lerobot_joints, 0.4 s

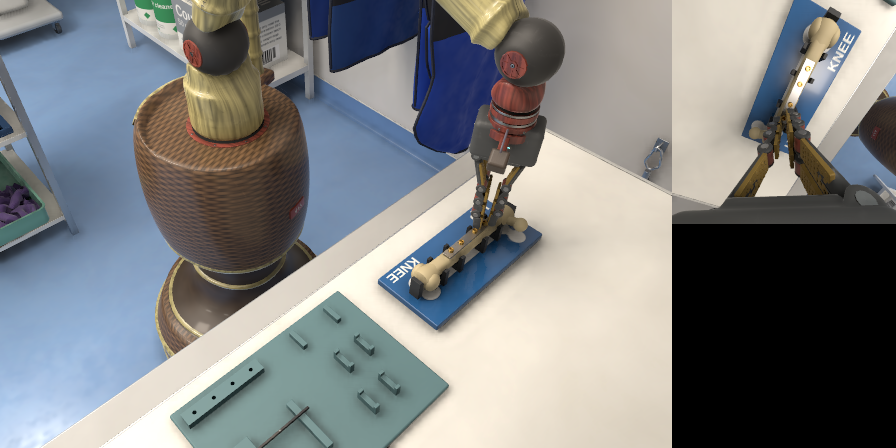R joints 12 16 23 77 0 63 -111, 646 -131 77, 0 0 -100, -99 -16 0, 7. Torso joints 46. Base. Camera 757 -825 730, -34 61 -72, 88 48 0
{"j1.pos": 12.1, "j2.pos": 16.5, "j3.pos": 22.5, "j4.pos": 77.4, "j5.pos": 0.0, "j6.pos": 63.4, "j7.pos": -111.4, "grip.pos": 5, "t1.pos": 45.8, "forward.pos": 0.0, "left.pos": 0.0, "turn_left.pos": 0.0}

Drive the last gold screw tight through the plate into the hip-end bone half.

{"j1.pos": 12.1, "j2.pos": 16.5, "j3.pos": 22.5, "j4.pos": 77.4, "j5.pos": 0.0, "j6.pos": 63.5, "j7.pos": -104.9, "grip.pos": 0, "t1.pos": 45.8, "forward.pos": -0.2, "left.pos": 0.0, "turn_left.pos": 0.0}
